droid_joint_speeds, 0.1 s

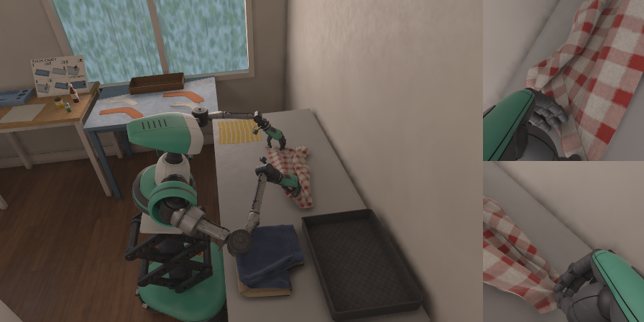R joints 80 35 -59 109 38 -86 55, 596 -65 101, 13 2 -99, 99 10 13, 0, tips 16 48 120, 22 59 125, 4 56 125, -13 52 122, -28 55 109. L joints 97 71 -87 81 97 -49 -25, 625 407 17, 5 10 -99, -86 50 0, 46, tips 15 -16 124, 20 -77 125, 4 -77 125, -13 -78 121, -28 -80 109. Torso joints 149. Base. Camera 291 -1136 1173, 6 78 -62, 99 -13 -6

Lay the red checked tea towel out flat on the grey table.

[0.00, 0.00, 0.00, 0.00, 0.00, 0.00, 0.00, 1.00, 0.000, 0.000, 0.000, 0.000, 0.000, 0.000, 0.000, 0.000, 0.000, 0.000, 0.000, 0.000, 0.000, 0.000, 0.000, -0.02, 0.02, 0.03, -0.08, 0.07, -0.02, -0.12, 0.52, 0.000, 0.000, 0.000, 0.000, 0.000, 0.000, 0.000, 0.000, 0.000, 0.000, 0.000, 0.000, 0.000, 0.000, 0.000, 0.000, 0.000, 0.000, 0.00]
